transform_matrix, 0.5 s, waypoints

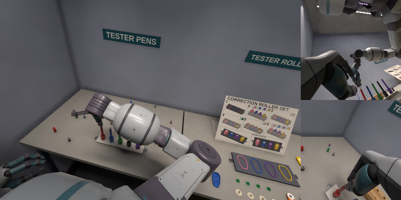R 576 45 1000, 4 4 -100, 90 44 6, 0, tips 21 43 154, 25 65 155, 9 54 86. L 292 177 966, 78 -57 -26, -21 15 -96, 30, tips 22 -33 154, 30 -83 155, 6 -84 154. Base. Camera 74 -304 1598, 79 13 -60, 23 -97 8
right matrix: -0.440 0.897 0.043 0.576 0.898 0.438 0.039 0.045 0.016 0.055 -0.998 1.000; gripper: 0.000; thumb: 0.021 0.043 0.154; index: 0.025 0.065 0.155; middle: 0.009 0.054 0.086
left matrix: -0.591 -0.215 0.777 0.292 -0.806 0.152 -0.571 0.177 0.004 -0.965 -0.263 0.966; gripper: 0.030; thumb: 0.022 -0.033 0.154; index: 0.030 -0.083 0.155; middle: 0.006 -0.084 0.154
base: 0.000 0.000 0.000

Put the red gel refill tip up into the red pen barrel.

right matrix: -0.440 0.897 0.045 0.577 0.898 0.438 0.041 0.046 0.017 0.058 -0.998 0.985; thumb: 0.022 0.050 0.152; index: 0.025 0.064 0.154
left matrix: -0.591 -0.214 0.778 0.293 -0.807 0.151 -0.571 0.177 0.005 -0.965 -0.262 0.966; index: 0.030 -0.083 0.154; middle: 0.006 -0.083 0.154
